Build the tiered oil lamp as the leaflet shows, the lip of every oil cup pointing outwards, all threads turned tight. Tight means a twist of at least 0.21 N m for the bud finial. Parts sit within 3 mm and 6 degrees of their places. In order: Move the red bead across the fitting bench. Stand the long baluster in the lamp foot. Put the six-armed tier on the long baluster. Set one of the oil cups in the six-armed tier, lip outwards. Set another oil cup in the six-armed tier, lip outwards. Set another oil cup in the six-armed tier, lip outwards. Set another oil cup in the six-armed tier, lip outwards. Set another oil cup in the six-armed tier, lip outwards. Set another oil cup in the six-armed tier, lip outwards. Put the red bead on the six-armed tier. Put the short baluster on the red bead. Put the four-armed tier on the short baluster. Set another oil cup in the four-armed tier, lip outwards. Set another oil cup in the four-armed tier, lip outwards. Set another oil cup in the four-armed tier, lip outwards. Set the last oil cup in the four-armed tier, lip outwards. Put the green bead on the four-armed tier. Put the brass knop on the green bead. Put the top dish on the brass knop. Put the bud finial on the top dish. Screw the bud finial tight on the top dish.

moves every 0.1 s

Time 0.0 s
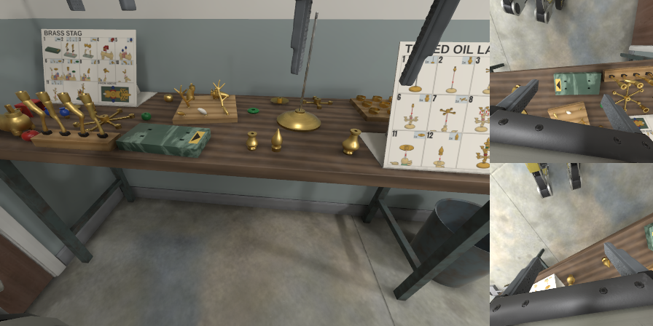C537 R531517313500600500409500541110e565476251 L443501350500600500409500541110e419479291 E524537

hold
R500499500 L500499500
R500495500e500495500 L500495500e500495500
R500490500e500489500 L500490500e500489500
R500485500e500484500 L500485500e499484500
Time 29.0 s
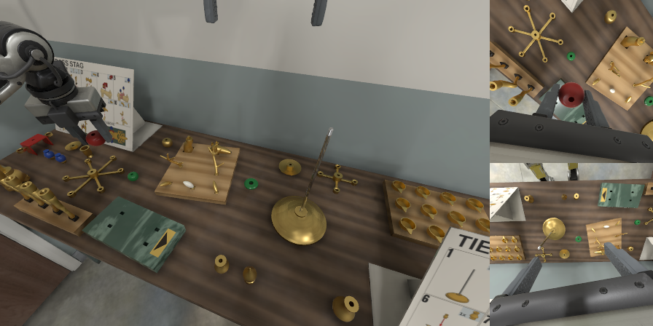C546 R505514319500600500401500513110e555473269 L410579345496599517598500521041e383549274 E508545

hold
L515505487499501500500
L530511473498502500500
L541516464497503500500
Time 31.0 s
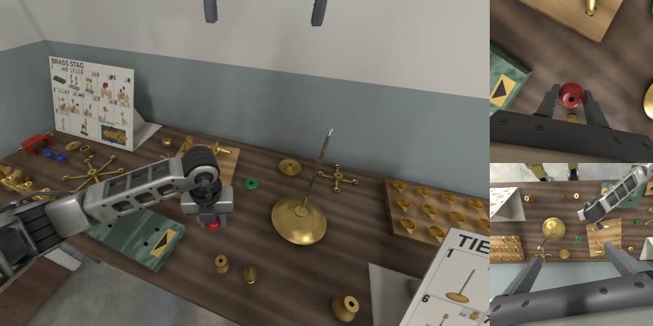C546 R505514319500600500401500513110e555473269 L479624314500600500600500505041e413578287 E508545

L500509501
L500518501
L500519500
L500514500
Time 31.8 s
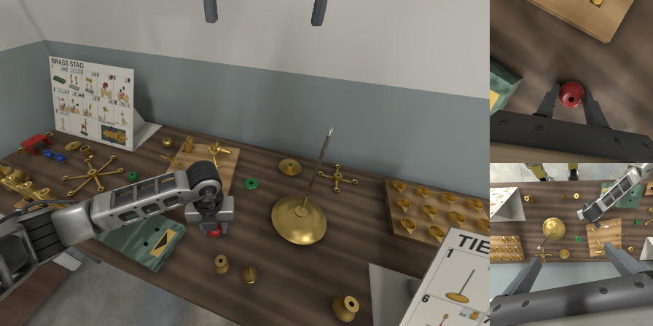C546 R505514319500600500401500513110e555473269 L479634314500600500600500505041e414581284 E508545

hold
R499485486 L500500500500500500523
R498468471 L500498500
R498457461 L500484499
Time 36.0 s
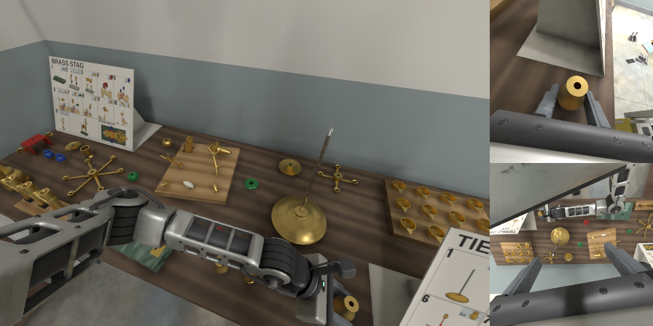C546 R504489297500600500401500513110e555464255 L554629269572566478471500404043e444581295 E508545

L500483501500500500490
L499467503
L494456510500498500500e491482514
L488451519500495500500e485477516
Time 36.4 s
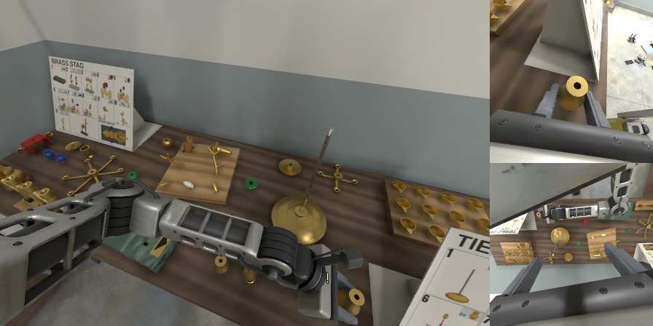C546 R504489297500600500401500513110e555464255 L552618271572566479472500404043e442576298 E508545

L484448527500494499500e480473516
L482445532500493499500e478470515
L480444534500493500500e477467514
L480444533500493500500e478465512
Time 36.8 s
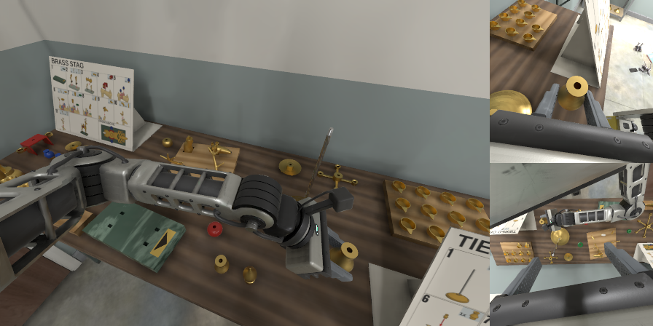C546 R504489297500600500401500513110e555464255 L544594283574566487482500402043e433564305 E508545

L480444533500492500500e479466509
L481443534500492499500e478464507
L481443534500493499500
L480443534500493500500
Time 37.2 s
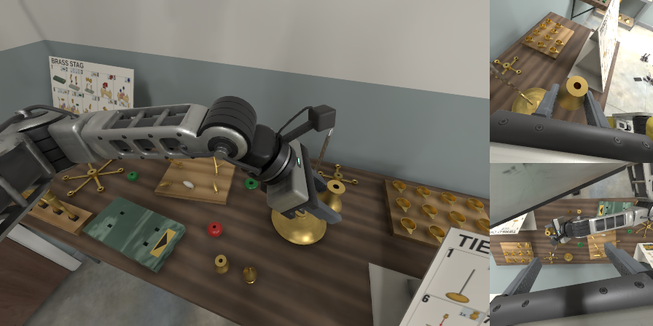C546 R504489297500600500401500513110e555464255 L536570298575566495493500400043e424548308 E508545

L480444534500492500500
L481445533500493499500
L484454528500494499500
L488465521500495500500
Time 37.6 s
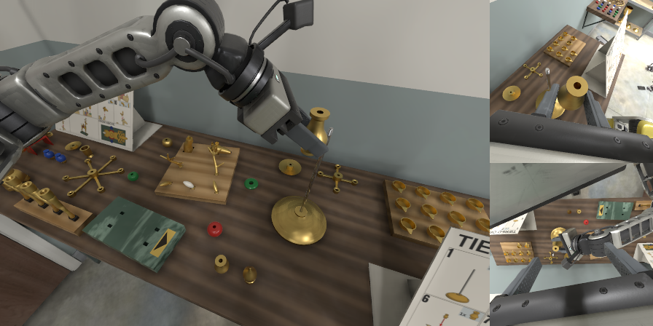C546 R504489297500600500401500513110e555464255 L527548311575566502503500400043e418537307 E508545

L494480512
hold
hold
hold
hold
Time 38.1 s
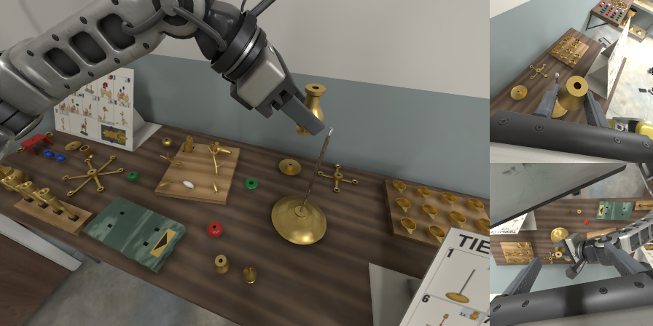C546 R504489297500600500401500513110e555464255 L526543314575566504505500400043e418534307 E508545

L512502507
L524504515
L529505518
L528505518
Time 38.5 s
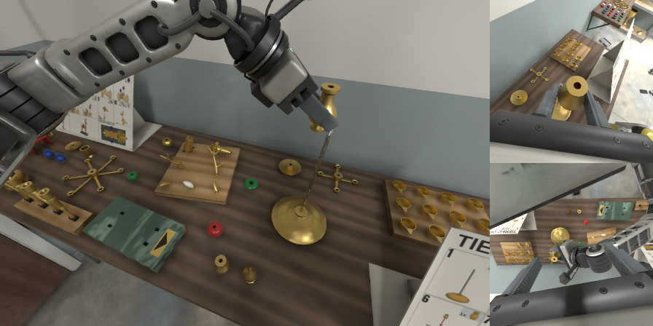C546 R504489297500600500401500513110e554464255 L534545319575566504505500400043e426535310 E508545

L522506514
L515509509
L507512504
L501516501
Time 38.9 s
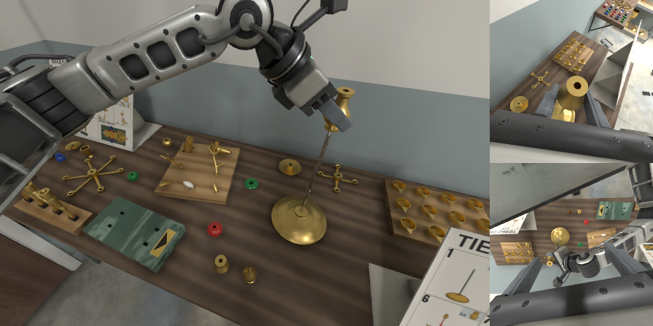C546 R504489297500600500401500513110e554464255 L541549324575566504505500400043e432536311 E508545

L499527500
L499538500
L500545500
L500549500
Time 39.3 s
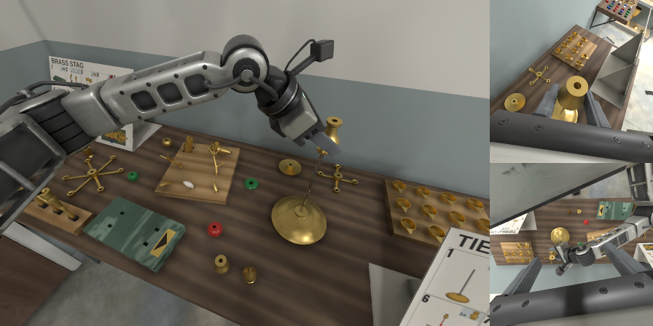C546 R504489297500600500401500513110e555464255 L541565324575566504505500400043e430545310 E508545

L499550499e495525493
L500551499e496523493
L500551500e498524492
L499551500e500525491
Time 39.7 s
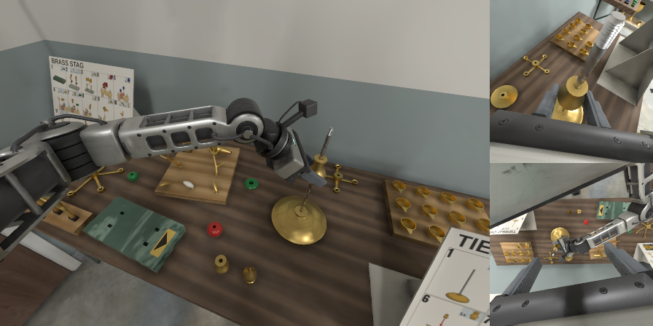C546 R504489297500600500401500513110e555464255 L541588324575566504505500400043e429556307 E508545

L499550499e501523491
L500549499e502522491
L500545500e504520491
L499539500e504517492
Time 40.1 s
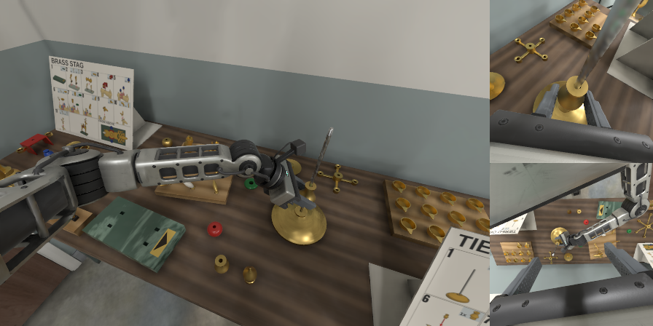C546 R504489297500600500401500513110e555464255 L541610324575566504505500400043e431566303 E508545

L499528500e503512494
L500517499e502508496
L500506500e501503498
Le500500500
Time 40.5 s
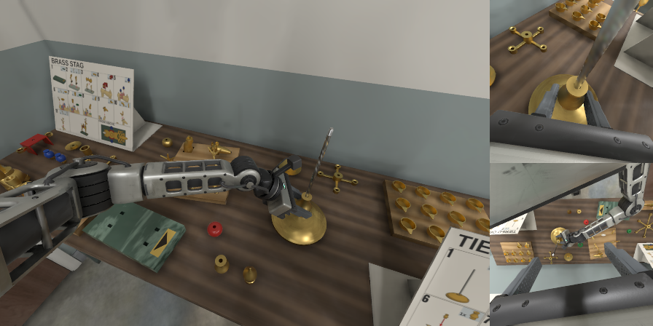C546 R504489297500600500401500513110e555464255 L541618324575565504505500400043e432570301 E508545

hold
hold
L500502500500500500515
hold
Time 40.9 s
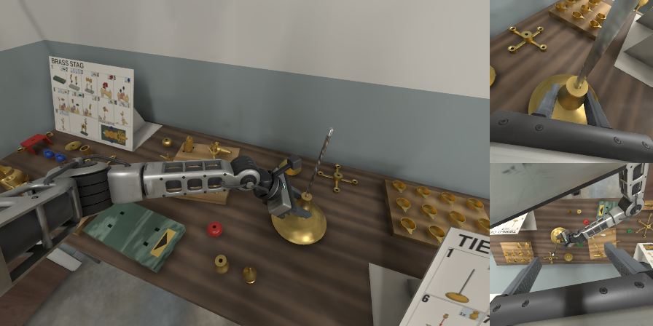C546 R504489297500600500401500513110e555464255 L541618324575566504505500400051e432570301 E508545

hold
hold
L498498499
L487489499
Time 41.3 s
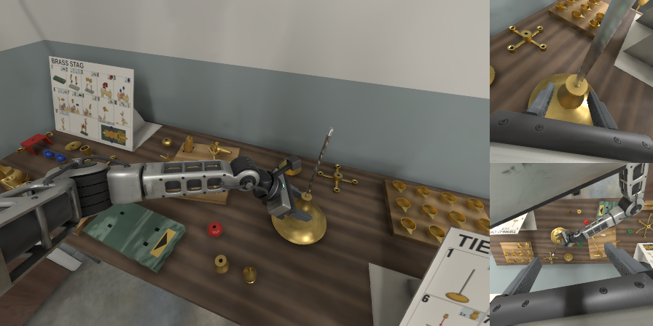C546 R504489297500600500401500513110e555464255 L540618323575566504505500400058e431570301 E508545

L475478500500499500500
L468471500500498500500
L466467501500496501500
L462461503499492503500
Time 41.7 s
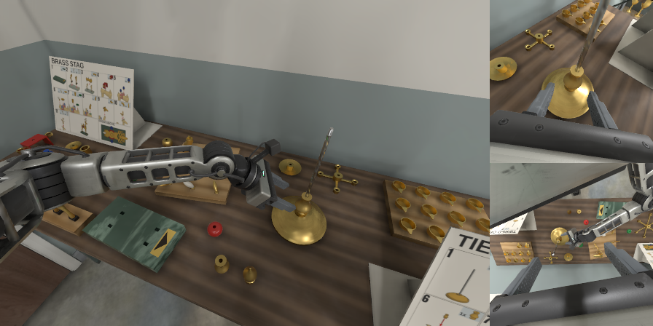C546 R504489297500600500401500513110e555464255 L526605324574567508510500401058e418564300 E508545

L459455505499489504500
L457453505499487504500
L456453505499486503500
L453456507499485503500e466469484
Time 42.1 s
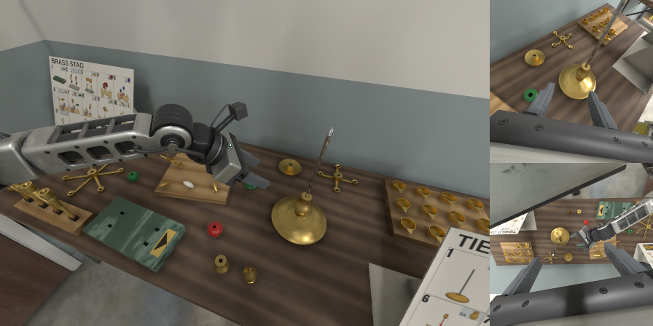C546 R504489297500600500401500513110e555464255 L507584326568570522530500405058e402552295 E508545

L449460510499482503500
L444469514498477503500
L439479517498472502500
L437492520499467501500
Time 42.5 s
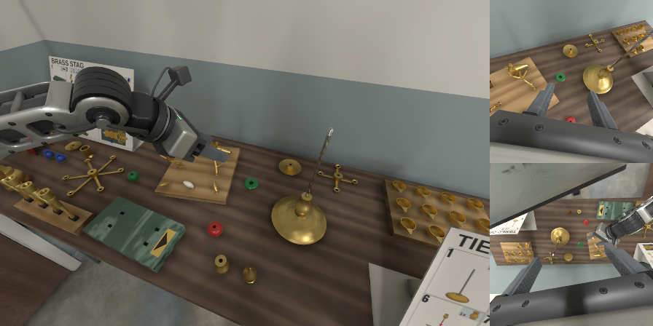C546 R504489297500600500401500513110e555464255 L482572332553573543563500422058e387542284 E508545

L436504523500465500500
L437514524500464500500
L439521524501463500500
L440525524501462500500
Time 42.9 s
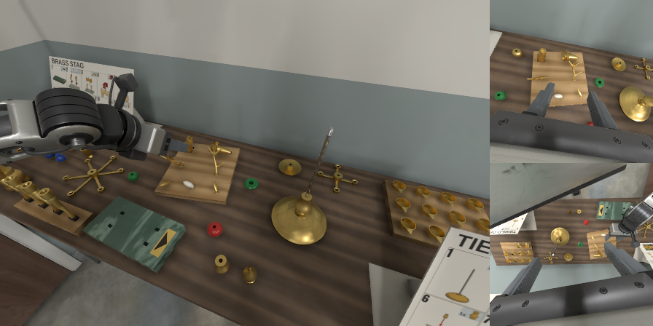C546 R504489297500600500401500513110e555464255 L455579342523572565594500466058e379540271 E508545

L440526523501463500500e497502493
L440527522501463500500e500503499
L440527521502463500500
L440527519502463501500
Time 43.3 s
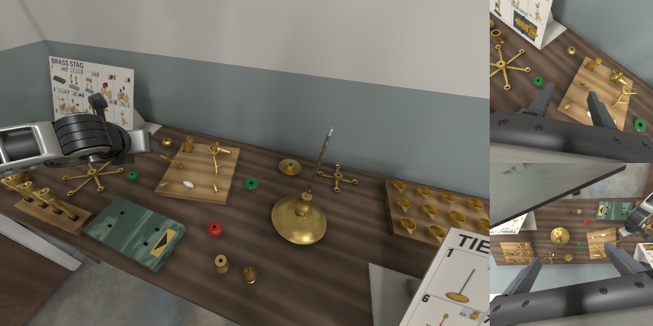C546 R504489297500600500401500513110e555464255 L428591351486571569598499521058e379542270 E508545

L440526519501463501500
L441527518501463501500
L441528517501463501500
L442529515501464501500
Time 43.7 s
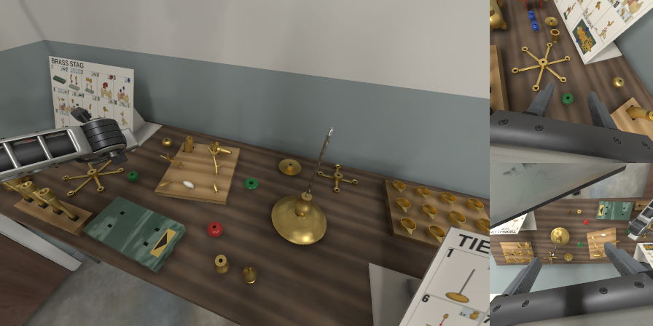C546 R504489297500600500401500513110e555464255 L402602359450569552572499570058e383548275 E508545

L443530513501465502500e519516521
L445533511501469502500e521515522
L449534509501473502500
L459531504501481502500
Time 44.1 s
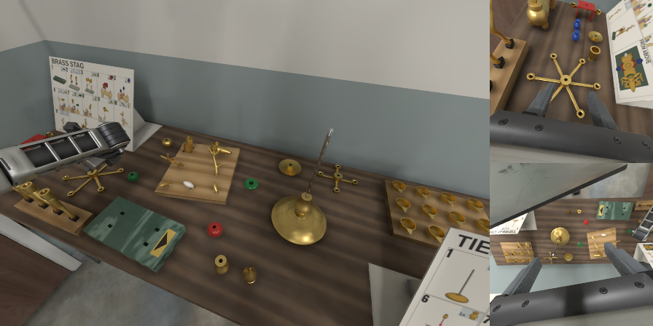C546 R504489297500600500401500513110e555464255 L378616363430567526535500594058e391555284 E508545

L471526501500490502500
L485515500500496502500
L497506500
hold
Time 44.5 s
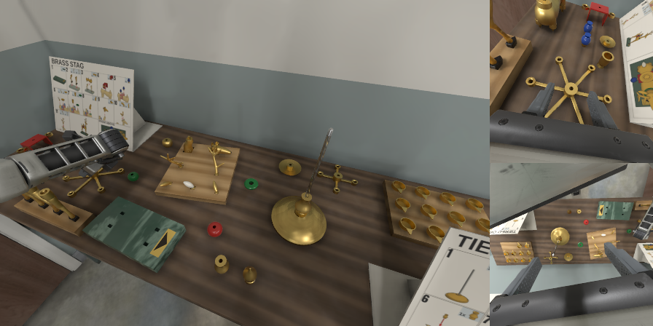C546 R504489297500600500401500513110e555464255 L373621363427565522529500596058e395559286 E508545

hold
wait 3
L501500501
hold
hold
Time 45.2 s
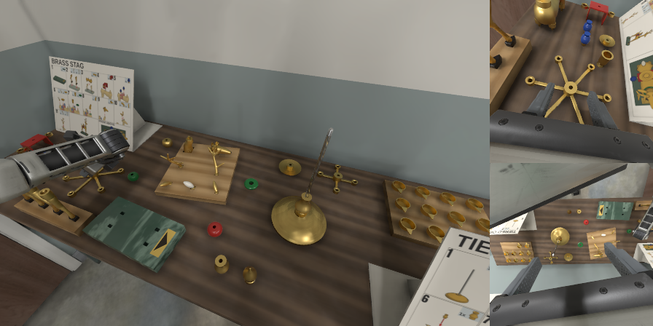C546 R504489297500600500401500513110e555464255 L373622363428565522529500596058e395559286 E508545

hold
L491510504500500500490
L483519507
L484522505
